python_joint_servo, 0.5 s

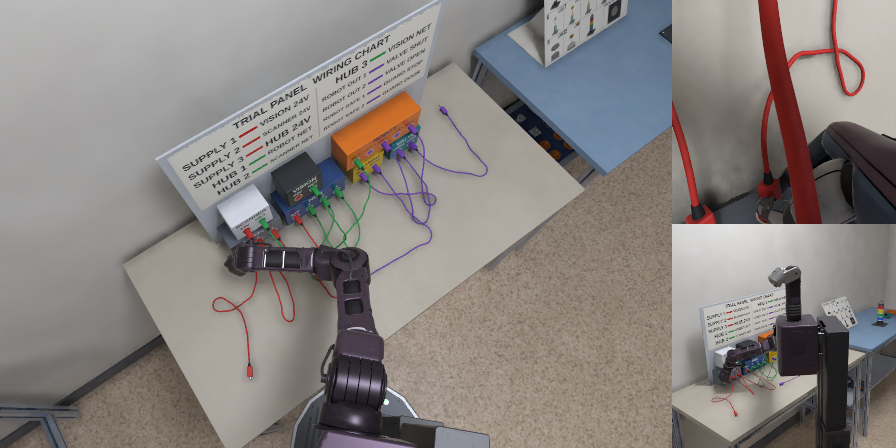R joints 5 57 -16 83 43 -56 -70, 426 -490 46, 18 -73 -66, 42 66 -62, 1, tips 18 29 104, 13 49 106, 6 37 53, -8 36 47, -18 35 43. Torso joints 801. Base. Camera 85 -105 1322, 7 -38 -92, -99 -16 -1
arm.servo_j([0.093, 0.987, -0.281, 1.444, 0.752, -0.972, -1.214])
arm.gripper.move(0.001)
arm.move_thumb(0.018, 0.029, 0.104)
arm.move_index(0.013, 0.049, 0.106)
arm.move_middle(0.006, 0.037, 0.053)
arm.move_ring(-0.008, 0.036, 0.047)
arm.move_little(-0.018, 0.035, 0.043)
torso.move(0.801)
base.move(0.000, 0.000, 0.000)

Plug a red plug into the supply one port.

arm.servo_j([0.082, 0.993, -0.278, 1.453, 0.752, -0.967, -1.213])
arm.move_thumb(0.018, 0.028, 0.104)
arm.move_index(0.013, 0.050, 0.106)
arm.move_middle(0.005, 0.037, 0.053)
